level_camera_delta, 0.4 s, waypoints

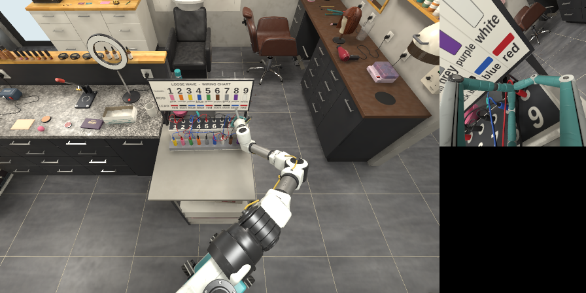R 119 1012 909, -6 41 91, 28 88 -37, 0, tips 0 -2 166, 7 4 166, -6 1 166. Base. Head -42 57. Camera 2044, 0 84 54, 100 0 0

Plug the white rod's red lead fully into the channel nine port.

R502507501500502505508t500514492i484492490m513494491 B500500500 E500500
